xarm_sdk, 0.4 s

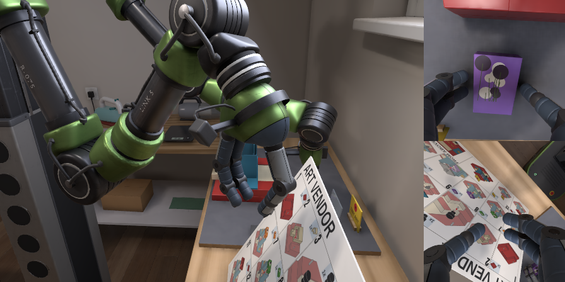R 483 -369 275, 0 0 -100, -75 67 0, 23, tips 0 -21 145, 12 19 146, -12 19 146. L 637 46 35, 0 0 -100, 7 100 0, 66, tips 0 42 145, 12 -41 147, -12 -41 147. Base. Camera 481 -717 506, -13 91 -39, 99 12 -5
right.set_servo_cartesian([482.8, -369.5, 275.5, 179.8, -0.1, -131.8])
right.set_gripper_position(154)
right.move_thumb(0.0, -20.7, 145.4)
right.move_index(11.5, 19.2, 146.5)
right.move_middle(-11.5, 19.4, 146.5)
left.set_servo_cartesian([636.8, 46.1, 34.7, -179.8, -0.2, 175.9])
left.set_gripper_position(448)
left.move_thumb(0.0, 42.2, 145.1)
left.move_index(11.5, -41.2, 146.5)
left.move_middle(-11.5, -41.4, 146.8)
base.move(0.0, 0.0, 0.0)

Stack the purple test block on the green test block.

right.set_servo_cartesian([482.4, -369.3, 275.7, 179.8, 0.0, -131.8])
right.set_gripper_position(155)
right.move_thumb(0.0, -20.6, 145.5)
right.move_index(11.5, 19.6, 146.6)
right.move_middle(-11.5, 19.6, 146.6)
left.set_servo_cartesian([636.6, 46.0, 34.9, -179.8, -0.1, 175.9])
left.set_gripper_position(358)
left.move_thumb(0.0, 34.6, 145.1)
left.move_index(11.5, -33.8, 146.6)
left.move_middle(-11.5, -33.9, 146.8)
base.move(-0.1, -0.2, 0.0)
